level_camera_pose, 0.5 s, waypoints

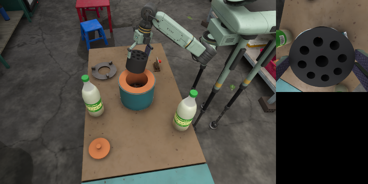R 5 624 760, -20 97 -12, 82 24 52, 116. Base. Camera 919, 0 78 62, 100 -1 0
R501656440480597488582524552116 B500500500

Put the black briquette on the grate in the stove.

R503658424482598489582521553106
